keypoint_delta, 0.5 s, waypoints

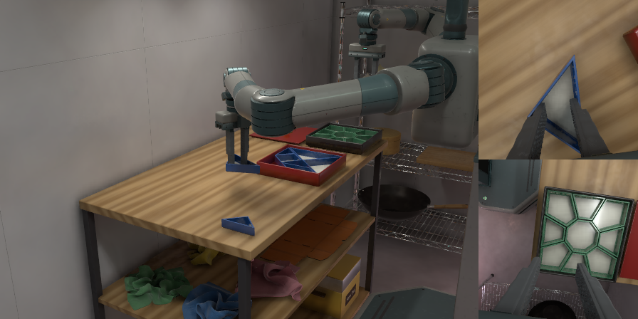R 481 409 2026, 0 100 0, -84 0 54, 52. L -11 540 1538, -1 100 0, 84 1 55, 36. Base. Camera 637, 0 33 95, 100 1 0

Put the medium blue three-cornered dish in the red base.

R500500500 L577502616515500488488501513 B500500500
